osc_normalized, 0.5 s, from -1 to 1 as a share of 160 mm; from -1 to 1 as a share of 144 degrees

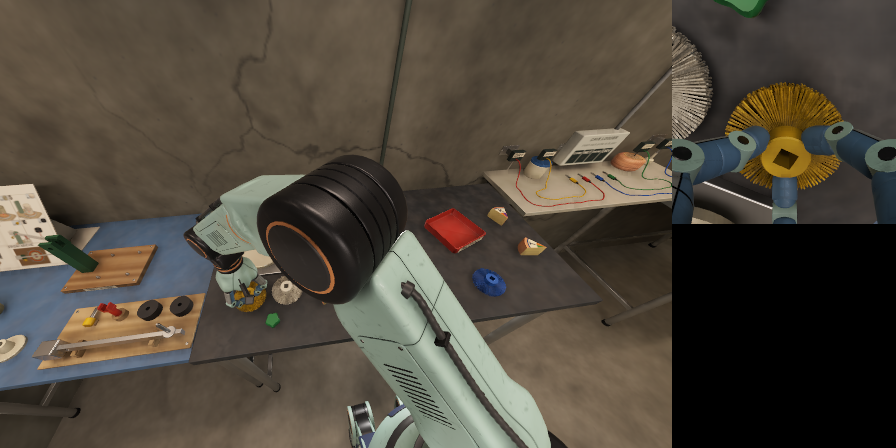R 370 399 34, 0 0 -100, 3 100 0, 27, tips 0 -19 147, 18 11 145, -20 12 147. Base. Camera 51 198 628, 67 -10 -73, -15 -99 0

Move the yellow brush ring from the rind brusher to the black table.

[0.003, -0.001, -0.009, 0.000, 0.000, 0.000, 0.82, 0.000, -0.129, 0.077, 0.138, 0.081, 0.107, -0.152, 0.103, 0.119, 0.000, 0.000, 0.000]
